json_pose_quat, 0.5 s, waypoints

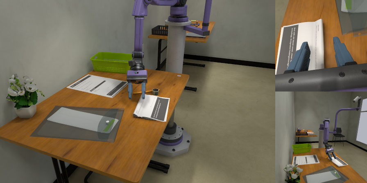R 449 393 58, 30 66 -69, 88 -47 -5, 51. Camera 775 1186 526, -34 -82 -46, -92 39 0
{"arm": {"position": [0.449, 0.393, 0.058], "rotation": [0.224, -0.793, -0.465, -0.323], "gripper": 0.051}}

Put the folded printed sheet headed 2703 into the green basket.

{"arm": {"position": [0.453, 0.391, 0.072], "rotation": [0.202, -0.789, -0.475, -0.334]}}
